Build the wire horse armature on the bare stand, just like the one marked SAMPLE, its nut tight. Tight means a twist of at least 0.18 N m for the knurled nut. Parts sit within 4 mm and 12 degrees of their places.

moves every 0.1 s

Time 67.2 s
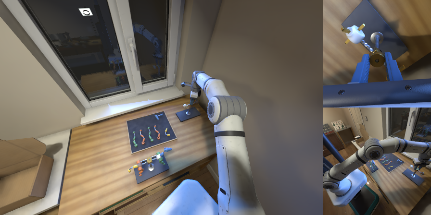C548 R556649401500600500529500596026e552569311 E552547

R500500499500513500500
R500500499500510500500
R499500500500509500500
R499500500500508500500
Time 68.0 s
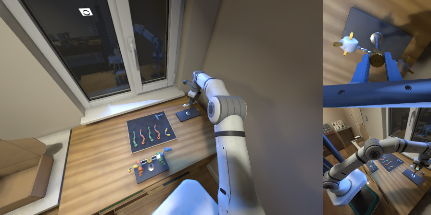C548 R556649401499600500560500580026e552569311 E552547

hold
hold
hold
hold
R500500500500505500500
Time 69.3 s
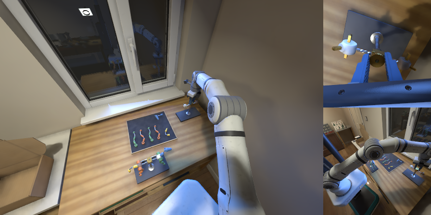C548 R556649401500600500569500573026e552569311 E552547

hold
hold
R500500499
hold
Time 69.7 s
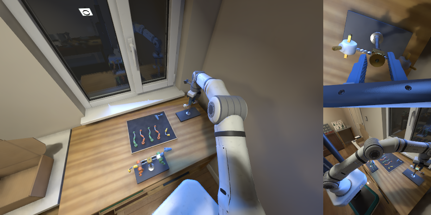C548 R556649401500600500569500572036e552569311 E552547

hold
R500496500
R499491500499499500500
R494480498499495500500
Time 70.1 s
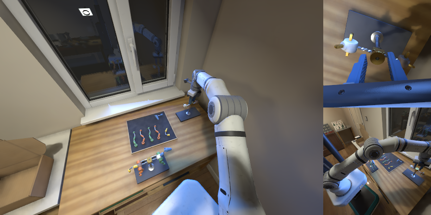C548 R556646401500600499568501573036e552568311 E552547

R487472494499489499500
R470470485497474498500
R454476477495460498500
R448484472495454499500
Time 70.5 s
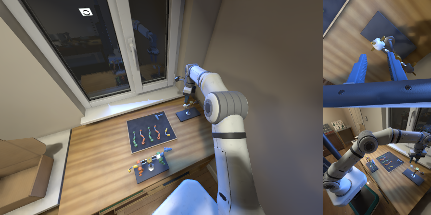C548 R541635393503600496529503596036e545560306 E552547

R449489469495453500500
R451494467496452501500
R452499466496452503500
R453504465497452504500
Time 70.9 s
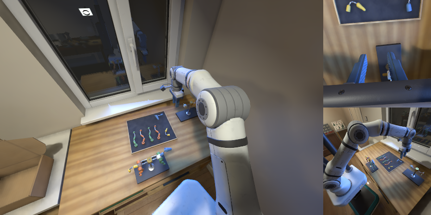C548 R520634379505600493458508590036e535550297 E552547

R454509464499452505500
R455514464500453506500
R456517464501453506500
R457521465502452505500
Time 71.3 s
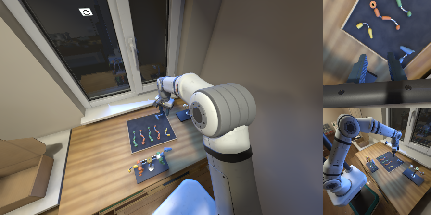C548 R500641363500600497408502540036e527542288 E552547

R457524466502452504500
R457529467502453502500
R459535469502454501500
R465545473501459500500
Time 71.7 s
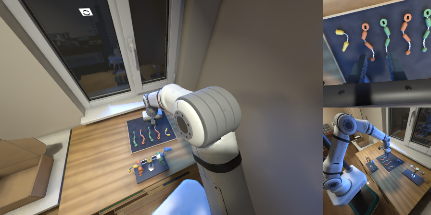C548 R482655349499600500404499471036e518541283 E552547

R473550479501467499500
R485540489501481499500
R494523496500493500500
R500510499
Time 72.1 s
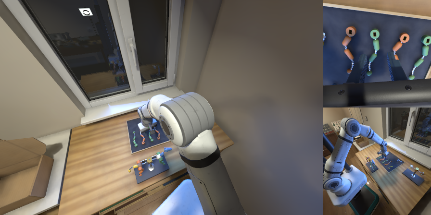C548 R476670345500600500414500448036e510548286 E552547

hold
R500500500
hold
hold
R500504500500499500495
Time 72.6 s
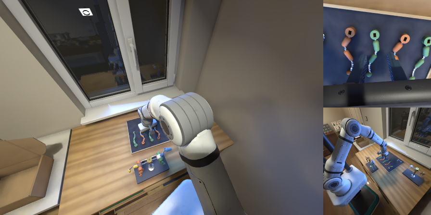C548 R476670345500600500414500448036e510548287 E552547

R501509500500498500500
R502515499500497500500
R502519499500496500500
R501518499
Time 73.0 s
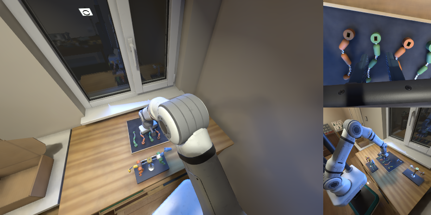C548 R477676345500600500417500445031e509551289 E552547

R500515500
R500513500
R500512500
R500508500
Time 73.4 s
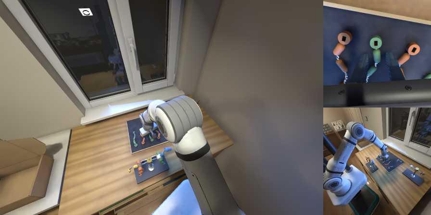C548 R477682345500600500417500444031e508555292 E552547

R500504500
R500502500
hold
hold
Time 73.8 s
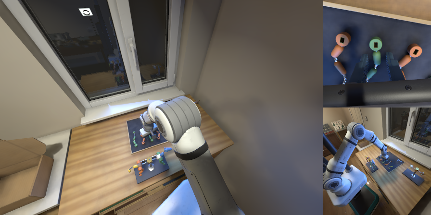C548 R477684345500600500417500444031e507556292 E552547

hold
R500499500500500500469
hold
hold
hold
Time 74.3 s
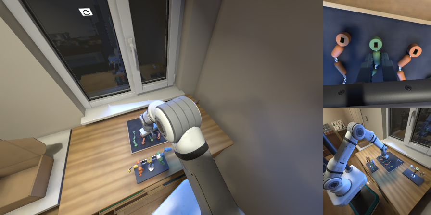C548 R477683345500600500417500444013e507555292 E552547

hold
hold
R500499500
R500496500
R502483501499502501500
